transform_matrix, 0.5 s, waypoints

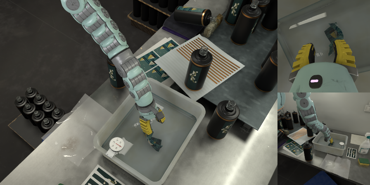R 549 241 79, 35 27 -90, 61 -79 1, 49. Camera 1008 114 1023, -55 8 -83, 13 99 0
matrix: 0.708 0.613 0.351 0.549 0.552 -0.790 0.266 0.241 0.440 0.006 -0.898 0.079; gripper: 0.049

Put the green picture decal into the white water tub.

matrix: 0.706 0.615 0.351 0.535 0.551 -0.788 0.272 0.239 0.444 0.001 -0.896 0.178; gripper: 0.048
